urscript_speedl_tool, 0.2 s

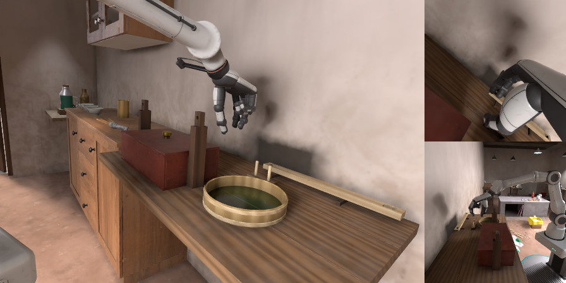R 73 122 805, 12 98 13, 66 -18 73, 50, tips 21 31 176, 33 102 178, 9 102 178, -14 57 94, -30 55 85. Base. Camera 307, 2 22 98, 100 -8 0

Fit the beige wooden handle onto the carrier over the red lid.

speedl(in_tool([-0.214, 0.096, 0.045, -0.19, -0.03, 0.12]), a=5)
rq_move(161)
set_thumb([0.000, 0.000, 0.000])
set_index([0.000, 0.000, 0.000])
set_middle([0.000, 0.000, 0.000])
set_ring([0.000, 0.000, 0.000])
set_little([0.000, 0.000, 0.000])
set_base([0.000, 0.000, 0.00])
